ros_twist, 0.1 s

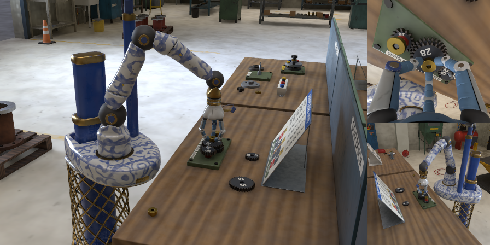R 269 357 939, 0 0 -100, 70 -72 1, 26, tips 0 -21 145, 18 10 145, -18 11 145. Base. Camera 1532 -662 1648, -77 53 -37, 56 83 1

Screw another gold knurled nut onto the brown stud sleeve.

twist: {linear: {x: -0.001, y: -0.001, z: -0.004}, angular: {x: 0.01, y: 0.00, z: -2.20}}
gripper: {position: 0.011}
thumb: {thumb_x: 0.000, thumb_y: -0.018, thumb_z: 0.010}
index: {index_x: 0.011, index_y: 0.009, index_z: 0.010}
middle: {middle_x: -0.028, middle_y: 0.004, middle_z: 0.017}
cmd_vel: {linear: {x: 0.000, y: 0.000}, angular: {z: 0.00}}
